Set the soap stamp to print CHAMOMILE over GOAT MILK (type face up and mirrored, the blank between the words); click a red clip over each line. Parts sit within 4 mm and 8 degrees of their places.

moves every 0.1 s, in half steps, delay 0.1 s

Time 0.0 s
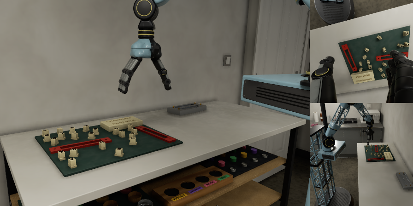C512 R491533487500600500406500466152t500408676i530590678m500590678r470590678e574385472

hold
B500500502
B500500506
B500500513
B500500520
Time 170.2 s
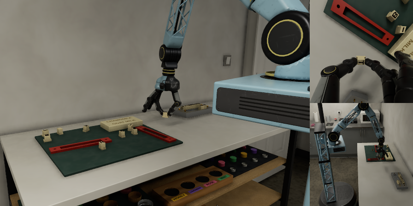C512 R518572552496600502409495542018t500477676i530600673m500518678r470603673e546404499

R580502615503522499500
R580502615503522499500
R577502616502522501500
R580504615500520500500
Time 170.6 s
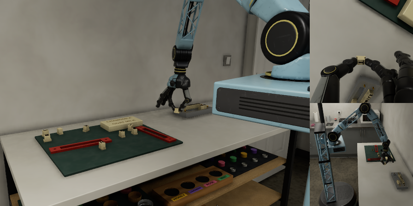C512 R534573576496600503417495555018t500477676i530600673m500518678r470601673e554411511

R580504615500520500500
R578504614503522499500
R578504614503522499500
R578504614503520499500
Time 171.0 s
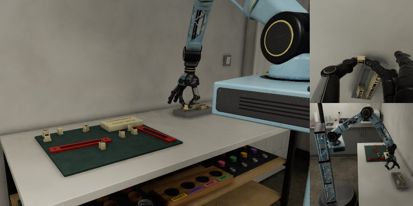C512 R550574601496600503426495567018t500477676i530600673m500518678r470601673e562422522

R575502607502520501500e531562547
R566502596502518501500
R551502575503514499500
R537502553503510499500
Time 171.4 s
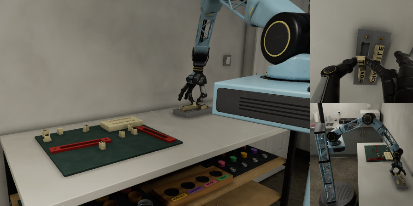C512 R565574622497600503436495577018t500477676i530600673m500518678r470601673e568434531

R521500530
R510502514
R502512504
R500522500
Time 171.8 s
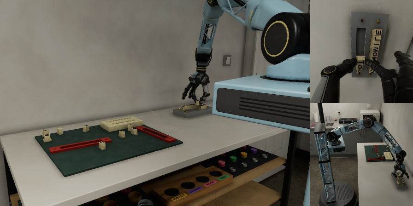C512 R569575628497600504439495579018t500477676i530600673m500518678r470601673e570438533

R500524500
R500518500
R500508500
hold
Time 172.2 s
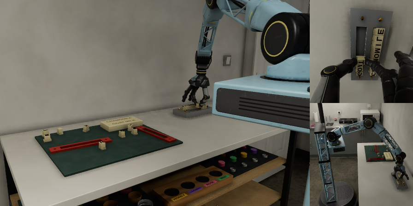C512 R569579628497600504438495579018t500477676i530600673m500518678r470601673e570440534

hold
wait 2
R503504499
R506508499499500502500
R504510501
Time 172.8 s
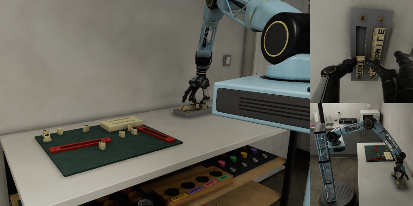C512 R569580628497600504438495579018t500477676i530600673m500518678r470601673e570441534

R502510501
R500510500
R501508498
R503508499
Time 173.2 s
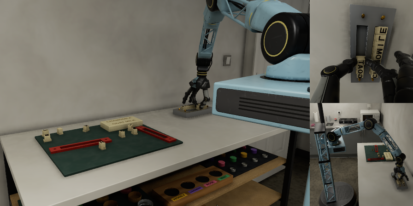C512 R570582629496600504438495579018t500477676i530600673m500518678r470601673e571442535

R500508500
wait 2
R500502500
hold
Rt500504499m500494498r500499500
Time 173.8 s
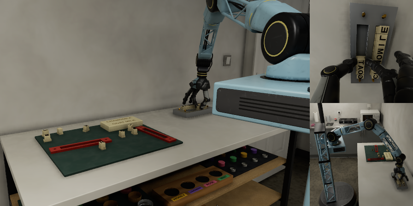C512 R570583629496600504439495579018t500478676i530600673m500518678r470601673e571443535

Rt500501500m500498500
Rt500499500m500501500r500501500
Rr500501500
Rt500498500m500500499
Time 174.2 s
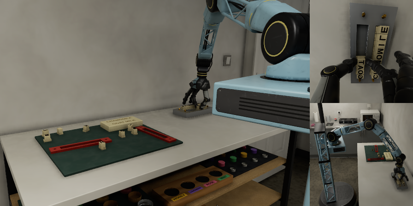C512 R570583629496600504439495579019t500477675i530600673m500520679r470602673e571443535

Rm500501500
Rt500496500m500503500
Rt500495500m500504500
Rt500495500m500504500
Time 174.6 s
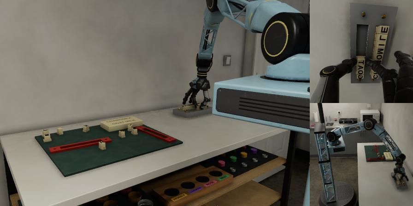C512 R570583629496600504438495579022t500475675i530600673m500520678r470602673e571443535

Rm500505500
R500500500t500497501
R500492500m500505501
R497482501
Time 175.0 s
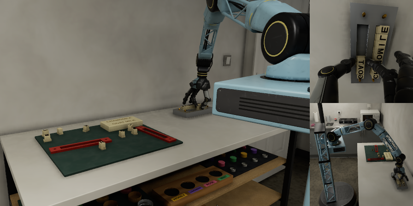C512 R570582629496600504438495579029t500471676i530600673m500523677r470602673e571442535

R497468501t500501500
R498462499t500503500i500509495r500508495
R490468493i500514491m500499500r500515491
R477480485i500515490r500515490
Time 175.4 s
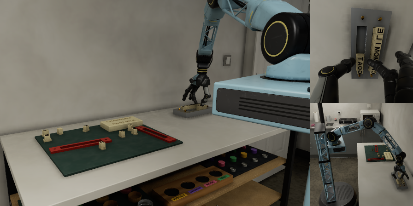C512 R569576628496600504439494579029t500473676i530608669m500525678r470609669e571438533

R449490471i500512492r500513490
R427492459i500508494r500509492
R402494442500498500500i500507495r500507494
R387498432i500506496
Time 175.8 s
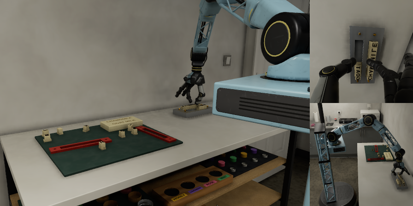C512 R555574620496600504438494578027t500474676i530621660m500524678r470623659e563432528

R379498429500498500500e422470458
R379500429500498500500
R380500428
R382500429498498499500i500501499
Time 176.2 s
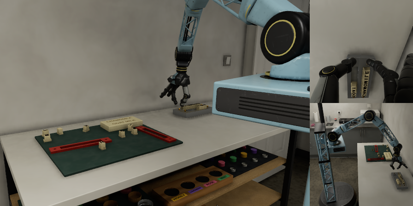C512 R530574605496600504437494578027t500474676i530623658m500524678r470625657e547426519

R379500429498496499500
R377500428i500502498
R380500428500498500500
R382500429500498500500
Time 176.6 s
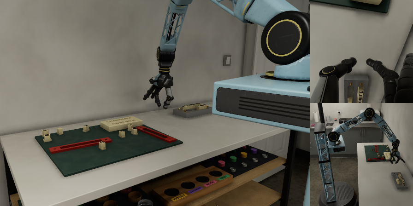C512 R505574589496600504436495577027t500474676i530623659m500524678r470625657e533424509

R380500428
R379502429500498500500
R379502429e433510446
R382504429500496500500e433514446
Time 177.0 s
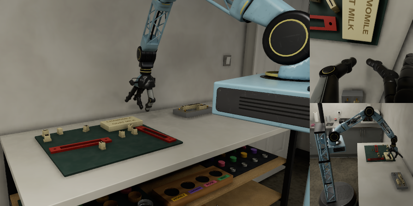C512 R480574574497600504435495576027t500474676i530623659m500524678r470625657e520424498

R380506428
R380508428
R379508429500498500500
R380508428
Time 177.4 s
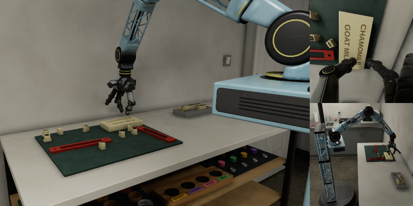C512 R455576559497600504434495575027t500474676i530623659m500524678r470625657e506429487

R380508428499498502500
R380508431
R380510431500496500500
R379510429
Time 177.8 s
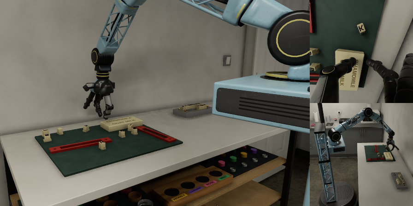C512 R431578544497600503433495574027t500474676i530623659m500524678r470625657e495436477

R380508428e447550446
R383508430501498503500
R389506432
R400506441
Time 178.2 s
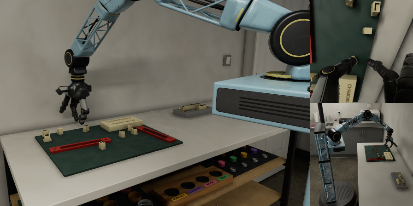C512 R406579529497600503431495573027t500474676i530623659m500524678r470625657e485448467

R421504453500498500500
R444504465
R469500482
R486498493
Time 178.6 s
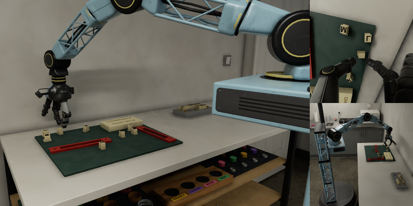C512 R393580521498600504431496572027t500474676i530623659m500524678r470625657e480456463

hold
hold
hold
R500500500
Rt500498500m500501500
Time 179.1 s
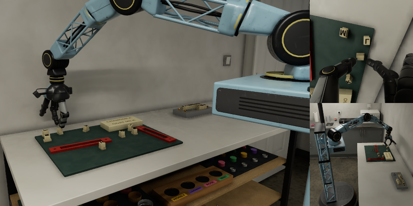C512 R393580521497600503431495572027t500474676i530623659m500524678r470625657e480456463

Rt500495500m500505500
hold
Rm500503500
hold
hold
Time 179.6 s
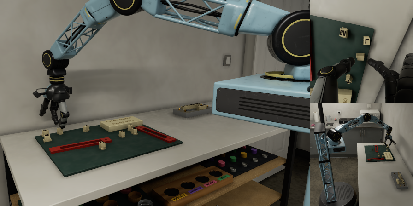C512 R393580521497600503431495572037t500469676i530623659m500529678r470625657e480456463

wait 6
R501516503t500503500i500502498m500496500
R501532503t500505500m500495500
R501536503t500505500m500495500
R499524502501498503500t500505500m500495500
R502512501t500505500m500495500
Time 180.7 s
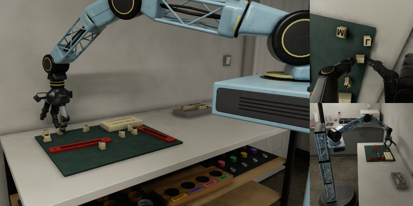C512 R393586521497600503431496572027t500473676i530622660m500524678r470625657e480460464

Rt500505500m500495500
Rt500505500m500495500
Rt500501500m500499500
Rt500502499i500502498m500495498r500498502
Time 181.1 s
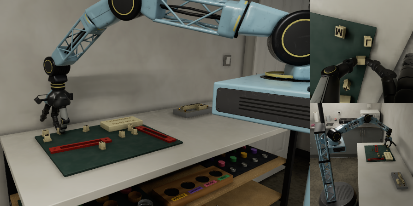C512 R393587521496600504430495571019t500477676i530622660m500520679r470625657e480460464

R500498500t500504498i500498502m500492497r500493506
R500488500i500494505r500493506
R500474500t500505498i500493505m500492497r500492506
R500456500i500494505r500492506
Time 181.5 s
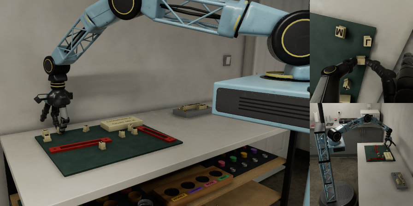C512 R393584521496600504430495571018t500478676i530615665m500519678r470617663e480459464

R502448501i500497502r500492506
R510452507r500492505
R524464514i500501499r500493504
R548474529501502498500
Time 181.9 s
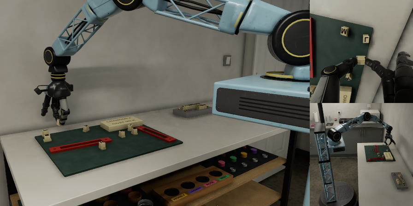C512 R395575523496600504430494571018t500478675i530608670m500519678r470607670e482451464

R572482543i500503498r500494503
R597488557498502499500e534446525
R610494566498502499500
R617498570
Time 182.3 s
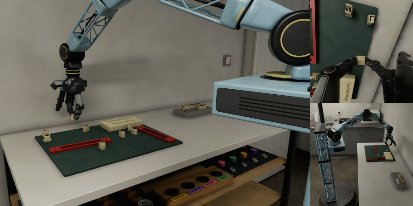C512 R413572534496600504431494573018t500478675i530610669m500519678r470602673e489440469

R618498568500502500500
R620498569500504500500
R617498570
R615500569499502497500
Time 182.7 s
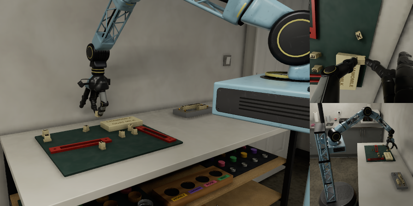C512 R437572548496600504433494574018t500478675i530610669m500519678r470601673e500430479

R618500568
R618500568498502499500
R620500569
R617500570500504500500e551484546
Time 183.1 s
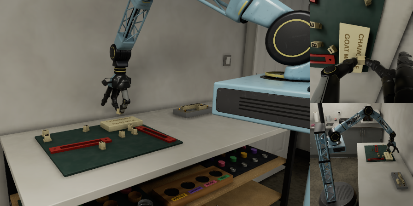C512 R462573563496600503433495574018t500478675i530610669m500519678r470601673e511425490

R617498570
R616500567
R618502571501502498500
R620504569
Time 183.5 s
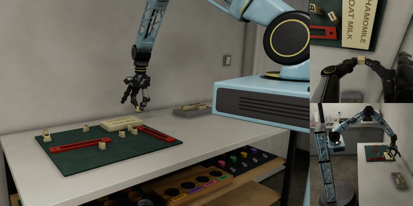C512 R486573578496600504435495576018t500478675i530610669m500519678r470601673e523423500

R616502567498504499500
R618500568
R617502570500502500500
R618504568e560510544
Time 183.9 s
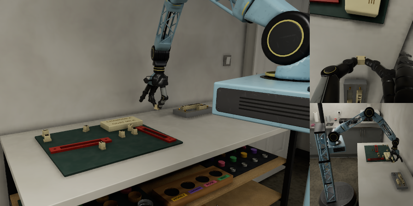C512 R510573593497600503436495577018t500478675i530610669m500519678r470601673e536424511

R618502568501502498500
R617502570501504498500
R618502568
R618502568502502501500
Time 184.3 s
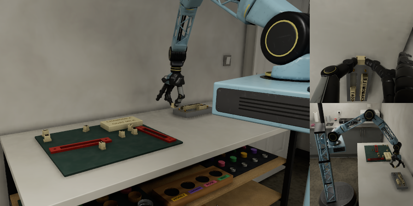C512 R535574607497600504437495578018t500478675i530610669m500519678r470601673e549427520

R616502567502502501500
R610502563
R598502558500502500500
R578502545
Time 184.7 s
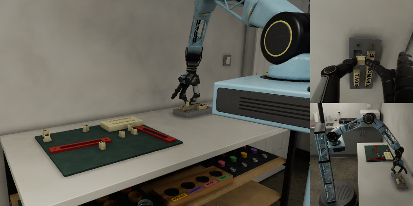C512 R557574621497600504438495578018t500478675i530610669m500519678r470601673e563433529

R557500533
R531500518503502499500
R513502509
R503512502
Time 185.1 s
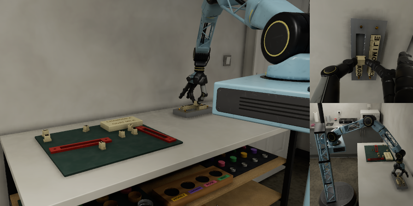C512 R565575626497600504439494579018t500478675i530610669m500519678r470601673e568435531

R500522500
R498524499
R499516502
R500508500
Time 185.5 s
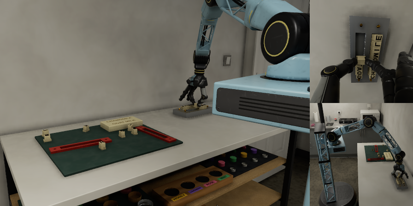C512 R565579626497600505439494579018t500478675i530610669m500519678r470601673e568438533

hold
hold
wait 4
R499500497
hold
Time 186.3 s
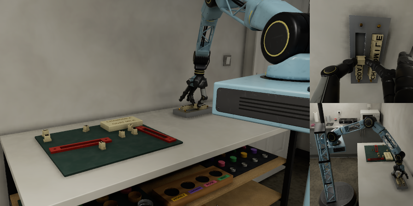C512 R565579626497600505439494579018t500478675i530610669m500519678r470601673e568438533

hold
hold
R503502499497500501500
R506506499
R506508499499502502500
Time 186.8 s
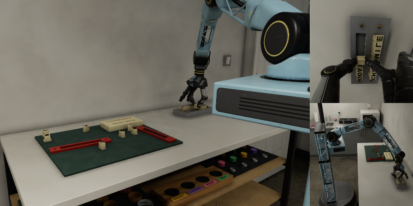C512 R566580626497600504439495579018t500478675i530610669m500519678r470601673e568439533

R503506499
R502504501e494504501
R500506500
R500508500
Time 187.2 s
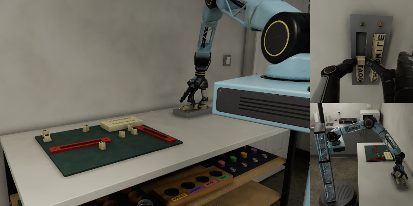C512 R566581626496600504440495580018t500478675i530610669m500519678r470601673e568440533

R502508501
R502508501
R500508500
hold
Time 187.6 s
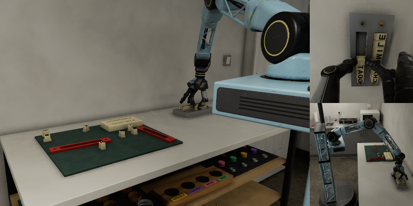C512 R566583626496600504440495580018t500478675i530610669m500519678r470601673e568441534

hold
Rt500502499m500496499
Rt500499500i500501500m500499500
Rm500501500
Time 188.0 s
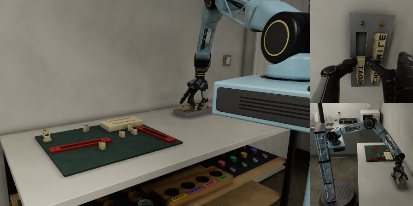C512 R566583626496600504440495580019t500478675i530610669m500519678r470601673e568441534

Rt500499500
Rt500499500i500499501m500501499
Rt500498500i500500501m500502500
Rt500496500m500503500
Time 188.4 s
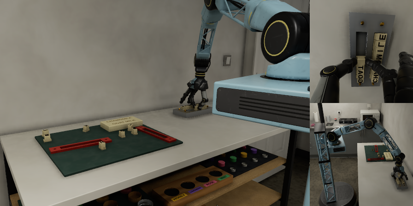C512 R566583626496600504440495580020t500477675i530610669m500520678r470601673e568441534

Rm500504500
R500496500t500496501
R500488500i500501499m500504501
R500476500t500499500
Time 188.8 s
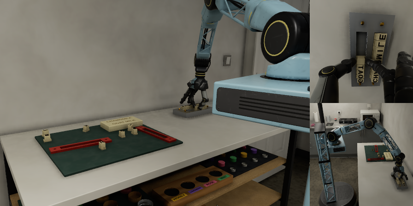C512 R566582626496600504440495580027t500473676i530608670m500523677r470601673e568440534

R500464500t500501500i500506496r500507496
R495462497i500511492r500514492
R483474489500504500500i500508494r500517489
R464486474500510500500i500511491r500514490
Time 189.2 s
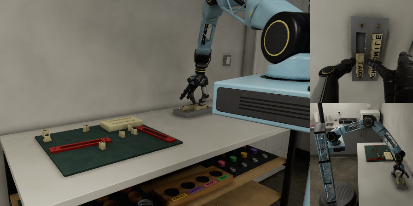C512 R565575625496600504441494580027t500474675i530613667m500524678r470614666e567436531

R443492460500514500500r500509492
R419494444500520500500i500509492r500506495
R399496431498526499500i500509492
R388498423498528499500
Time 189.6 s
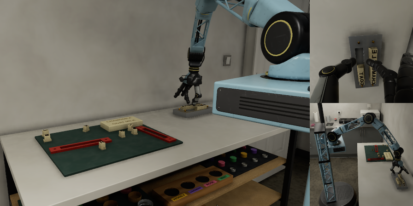C512 R550574614496600505453494588027t500474675i530619662m500524678r470625657e556429524

R385500419500528500500i500508493
R385498419500528500500i500505496e408478439
R385500419498528499500e407484438
R385500419498528499500i500500499e412488437
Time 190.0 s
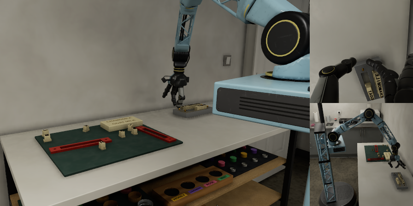C512 R526574597497600505472494596027t500474675i530625657m500524678r470625657e538424512

R387500421498528499500
R387500421500528500500
R384500421500528500500i500501500
R385500419500528500500i500500501
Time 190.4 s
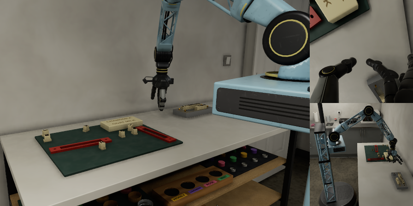C512 R503574580498600506493494600027t500474675i530625656m500524678r470625657e522422498

R387500421498528499500i500499501
R387502421500528500500i500499501
R386502422500528500500
R385504419500528500500i500503497
